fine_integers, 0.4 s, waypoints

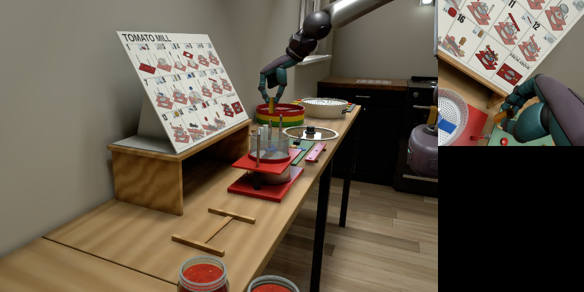R 539 96 229, 0 0 -100, 100 -3 0, 8, tips 15 34 124, 24 58 125, 6 57 125, -10 43 56, -22 41 51. Base. Camera 195 1102 395, 44 -85 -29, -89 -46 0
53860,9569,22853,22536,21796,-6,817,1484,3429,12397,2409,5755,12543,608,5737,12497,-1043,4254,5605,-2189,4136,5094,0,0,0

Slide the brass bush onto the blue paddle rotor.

50885,18634,24504,22121,22314,-4,0,1678,4761,11969,2241,4893,12188,620,5159,12190,-1051,4316,5601,-2130,4091,5177,-12,56,1
